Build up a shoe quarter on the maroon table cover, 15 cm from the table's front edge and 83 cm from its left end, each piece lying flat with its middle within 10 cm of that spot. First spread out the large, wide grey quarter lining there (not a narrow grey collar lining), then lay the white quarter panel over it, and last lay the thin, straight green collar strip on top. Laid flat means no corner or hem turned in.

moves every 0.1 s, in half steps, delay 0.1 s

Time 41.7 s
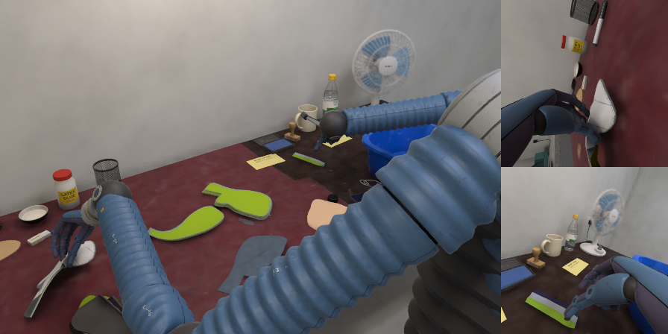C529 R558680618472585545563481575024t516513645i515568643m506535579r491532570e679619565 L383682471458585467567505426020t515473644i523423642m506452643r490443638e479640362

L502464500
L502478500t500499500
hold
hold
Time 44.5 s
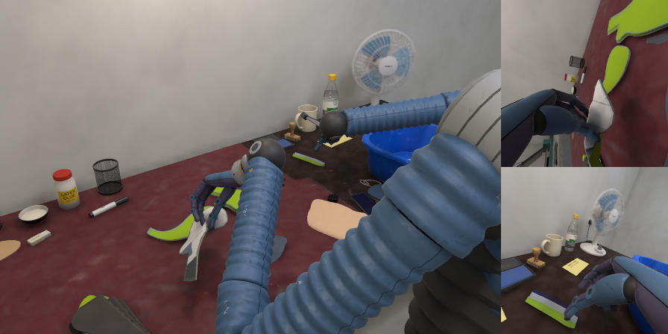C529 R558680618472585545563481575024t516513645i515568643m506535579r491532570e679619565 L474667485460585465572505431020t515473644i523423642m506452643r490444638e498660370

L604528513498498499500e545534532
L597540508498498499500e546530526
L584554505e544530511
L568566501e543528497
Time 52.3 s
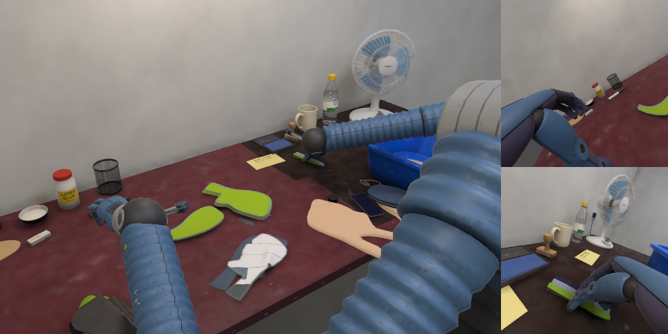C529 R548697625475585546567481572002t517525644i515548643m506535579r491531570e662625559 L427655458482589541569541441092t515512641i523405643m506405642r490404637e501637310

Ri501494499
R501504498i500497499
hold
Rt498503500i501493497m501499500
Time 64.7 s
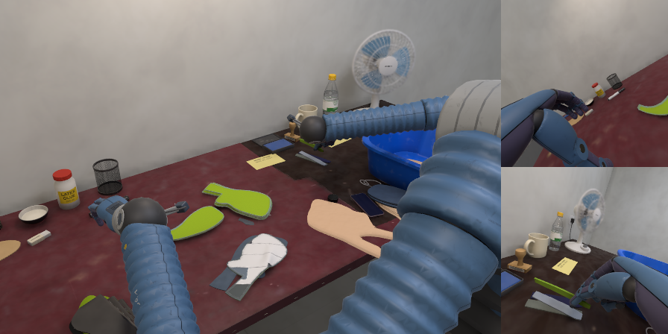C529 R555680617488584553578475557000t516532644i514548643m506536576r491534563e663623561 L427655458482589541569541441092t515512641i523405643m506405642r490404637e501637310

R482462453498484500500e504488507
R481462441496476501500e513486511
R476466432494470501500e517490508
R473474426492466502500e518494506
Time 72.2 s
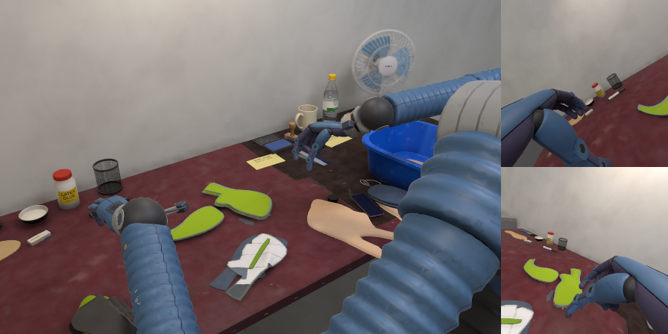C529 R534651531451585481435479573020t516516644i515569642m506534580r491531571e691606570 L427655458482589541569541441092t515512641i523405643m506405642r490404637e500637310

hold
Rt499498500
Rt499499499m500501501
hold
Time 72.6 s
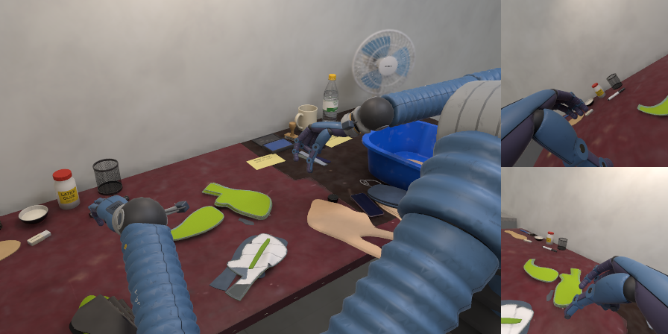C529 R534651531451585481435479573022t517515644i515569642m506533580r491531571e691606570 L427655458482589541569541441092t515512641i523405643m506405642r490404637e501637310

hold
hold
hold
hold
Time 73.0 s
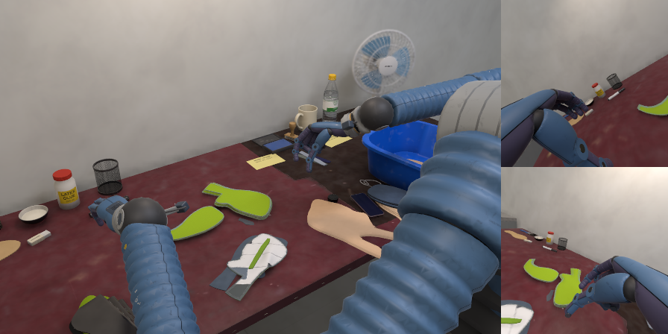C529 R534651531451585481435479573020t517517644i515569642m506534581r491531571e691606570 L427655458482589541569541441092t515512641i523405643m506405642r490404637e501637310

hold
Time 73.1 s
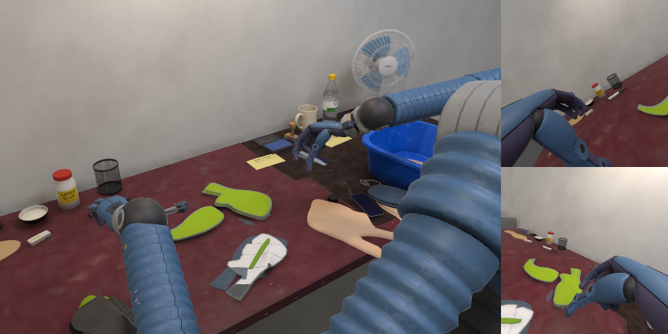C529 R534651531451585481435479573020t517517644i515569642m506534581r491531571e691606570 L427655458482589541569541441092t515512641i523405643m506405642r490404637e501637310

hold
hold
hold
hold
hold
Rt498497500m501500500
hold
hold
Rt499499499m500501501
hold
hold
Rt498497499
done
